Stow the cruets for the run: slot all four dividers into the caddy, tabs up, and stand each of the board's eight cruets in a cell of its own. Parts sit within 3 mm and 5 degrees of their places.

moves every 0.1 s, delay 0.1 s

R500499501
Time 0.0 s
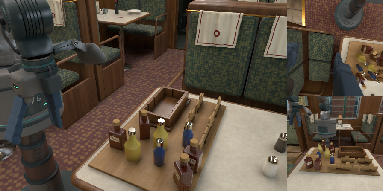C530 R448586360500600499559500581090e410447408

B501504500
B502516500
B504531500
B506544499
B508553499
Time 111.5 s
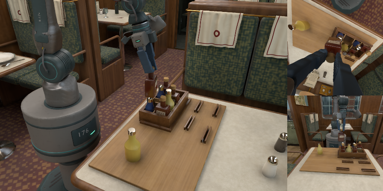C530 R512590458526596489535501594024e408493481

R515512542501514499500
R509525527501509499500
R503531514501505500500
R499527505501502500500
R499517501
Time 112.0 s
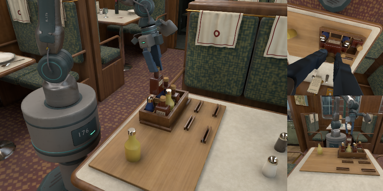C530 R518601474524596485553500585024e417494482

R498507500
hold
hold
hold
R498502500
R498506500500501499500
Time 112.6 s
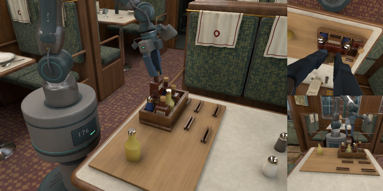C530 R518604474524596485553500585024e420494482

R498511500
R498514500
R499519500
R499523500
R498524500
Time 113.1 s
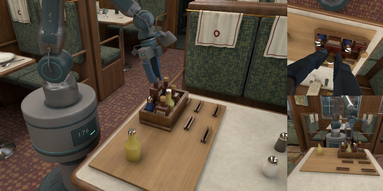C530 R518613474525596485554499584024e423495482

R498522500
R498518500
R499513500
R499507500
R499503500
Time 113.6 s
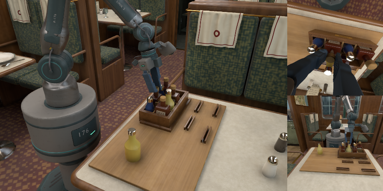C530 R518623474525596485553499585024e431497483

hold
hold
R499498500
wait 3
R499499500500500500510
R499499500500500500506
hold
hold
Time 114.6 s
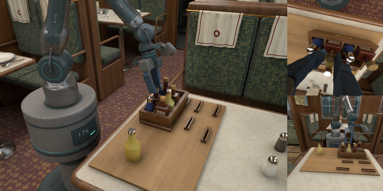C530 R518624474525596485553499585034e432497483

R498495500
R498487500
R499476500
R499465499
R496463491500501500500
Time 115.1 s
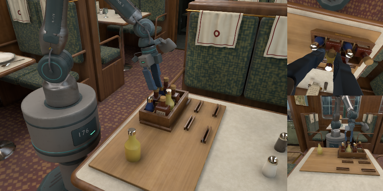C530 R518617474525596485553499584030e429496482

R491471476500502500500
R487483460500503500509
R482494447500504499500
R479502440499505499500
R479506437498505500500
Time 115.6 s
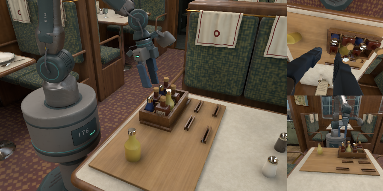C530 R512607455525596484557499582039e418494480

R479508438498506500500
R479509437498506500500
R478508437498505500500
R479508438498505500500
R481508442498505500500
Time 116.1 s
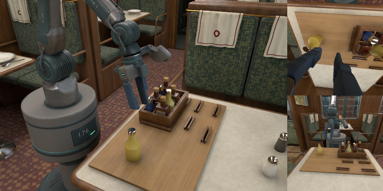C530 R502612422524595481564499576039e419495475

R484509451498504500500
R487509463498503500500
R492510478
R496509490499502500500
hold
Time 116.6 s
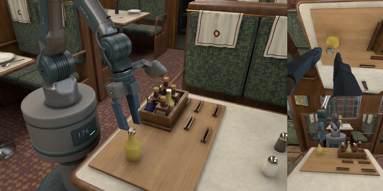C530 R496617402523595478568500573039e424496466

hold
hold
hold
hold
R500500501
hold
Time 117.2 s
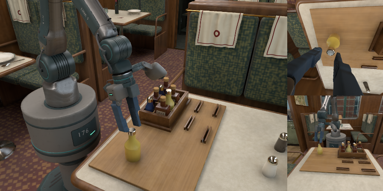C530 R496618402523595478569500572039e425497465

hold
hold
R499501500
R498504500
R498508500
R499510500
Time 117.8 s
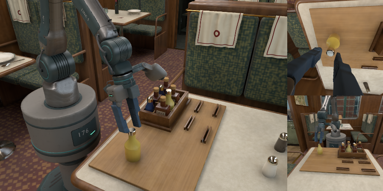C530 R496619402523595478569501572039e426497465

R499510500
R498508500
R499506500
R499504500500500500477
hold
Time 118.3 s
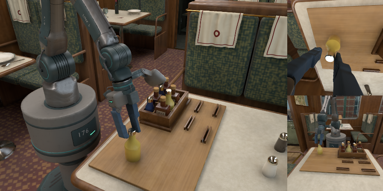C530 R495624401523595478569500572039e428498462

hold
hold
hold
hold
R499490500
R499479501
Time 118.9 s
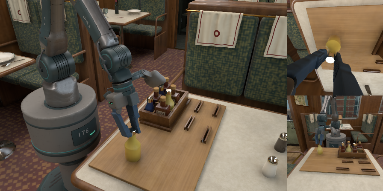C530 R495625401523595478569500572025e429498462

R500464502500499499500
R502453505499498499500
R508451517499494500500
R515455530500489500500
R521464541500485500500
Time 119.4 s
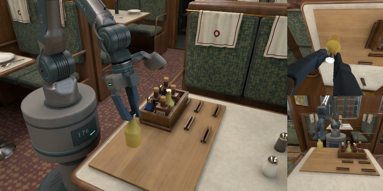C530 R496607404524595478566501575025e419495471

R525471548500482500500
R527478554500480500500
R528482556501479500500
R528484556501479500500
R528486556501479499500
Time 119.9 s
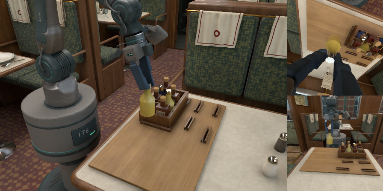C530 R509593430529595486539502592025e413494478

R528486557501479499500
R528486557501479500500
R528486556501479500500
R528488556501479500500
R528489557501479499500
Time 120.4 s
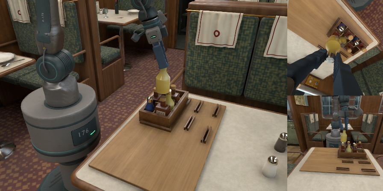C530 R524586459531595498503501600025e415494480

R528492557501479499500
R527499555501480499500
R524509550500482500500
R518520537500486500500
R511529524501491499500
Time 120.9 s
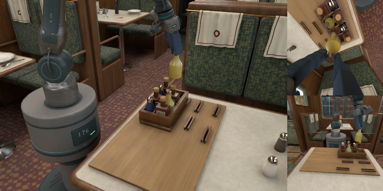C530 R538585488530595509468501595025e427496482

R504535511501496499500
R500535503
R499527500
R499516499
R498506499
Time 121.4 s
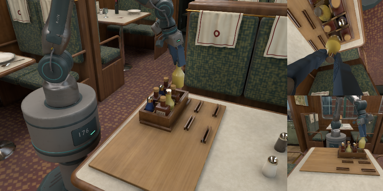C530 R541601494530595512460501592025e436498483

hold
hold
R499498500
hold
R499500500
R499503500501500500500
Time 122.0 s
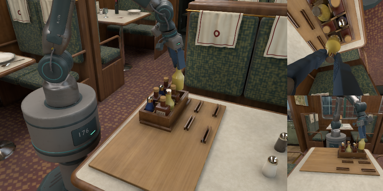C530 R541603494529595512460501592025e437498483

R499508500
R498512499
R498517500
R498521500
R499524500
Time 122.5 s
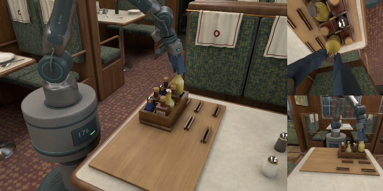C530 R541611494529595513460500592025e440499483

R499523499
R498520499
R498515500
R498510500
R498505500
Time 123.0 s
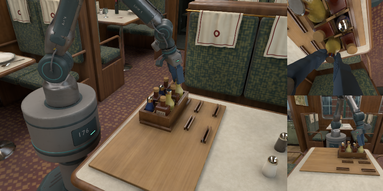C530 R541622494529595513460500592025e446502483

R499501500
hold
hold
R499498500
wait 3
R499499500500500500510
R499499500500500500506
hold
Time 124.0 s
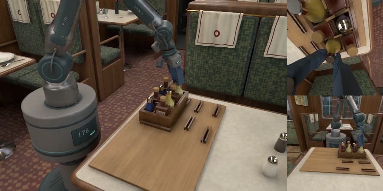C530 R541623494529595512460500592025e448502484

hold
R498497500
R498492500
R498485501
R498477501
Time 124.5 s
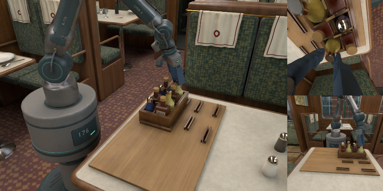C530 R541621495529595512460500592031e447502484

R497472500
R495470499
R489470499501500500529
R477470498
R469471498500500500540
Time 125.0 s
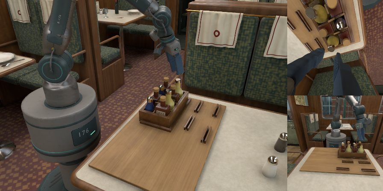C530 R538607494529595513460499592039e438499483

R466474498500500500540
R470480498
R479486498500500500500
R488492499
hold
